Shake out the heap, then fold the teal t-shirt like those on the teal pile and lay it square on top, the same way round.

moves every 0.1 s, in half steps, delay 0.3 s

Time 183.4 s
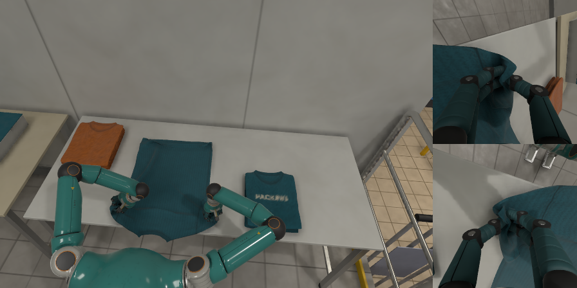C548 R506821417500600499403500475000t500496645i512509647m488509646e563754370 L384817426434575505433438540000t500505645i512493646m488491645e362733416

L527504497499500492500
L516502499
hold
hold
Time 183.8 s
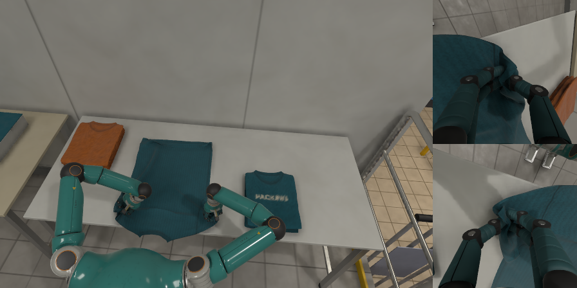C548 R506821417500600499403500475000t500496645i512509647m488509646e563754370 L391820426441581505427444540000t500505645i512493646m488491645e363734416

hold
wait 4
L497490500
L493478500502500501500
L487468501502500504500
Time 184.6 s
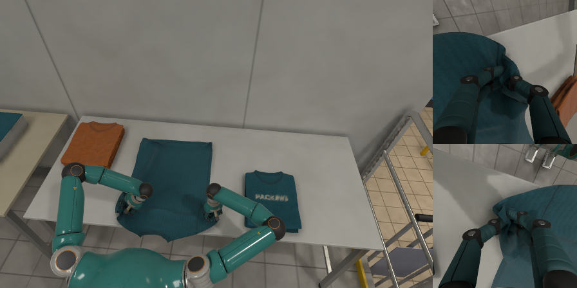C548 R506821417500600499403500475000t500496645i512509647m488509646e563754370 L393821425442582504426446540000t500505645i512492646m488491645e364734417

L484460501501500506500
L482458501501500506500
L480458503501500506500
L480460503
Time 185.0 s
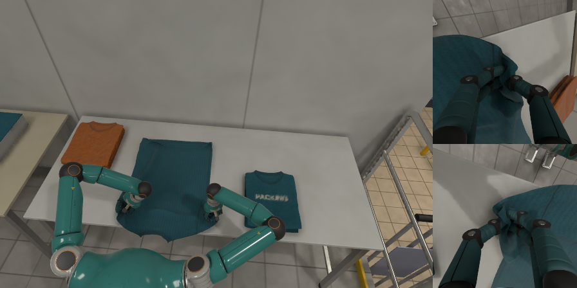C548 R506821417500600499403500475000t500496645i512509647m488509646e563754370 L391815426441581505427444540000t500505645i512493646m488491645e362730415

L479460502499500504500e485474484
L478460504499500504500
L478462504501500506500
L480470503
